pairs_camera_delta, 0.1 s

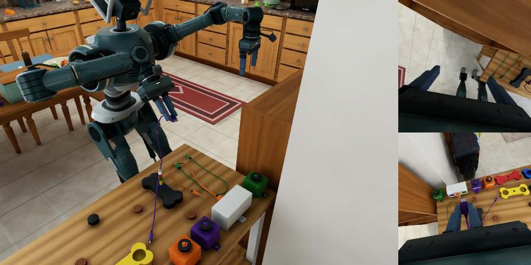R -91 -55 915, 48 88 6, -68 41 -61, 17. L 208 -276 1209, 0 83 56, -52 48 -70, 110. Base. Camera 820, 0 -83 -56

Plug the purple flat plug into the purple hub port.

R: position x=+44 y=+8 z=+34 rotation rx=+0.0 ry=-0.5 rz=-0.3 grip=-17 | L: position x=+0 y=+0 z=+0 | base forward=+0 left=+0 turn_left=+0.0
